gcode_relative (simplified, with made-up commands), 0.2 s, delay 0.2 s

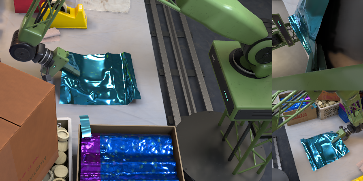R 718 -15 767, -81 4 -59, 59 1 -81, 2. Base. Camera 731 987 1821, -16 -65 -74, -99 10 13

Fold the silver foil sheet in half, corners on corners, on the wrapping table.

G91 G1 X-2.6 Y-0.2 Z12.1 A-0.5 B-4.2 C0.4 S0.0
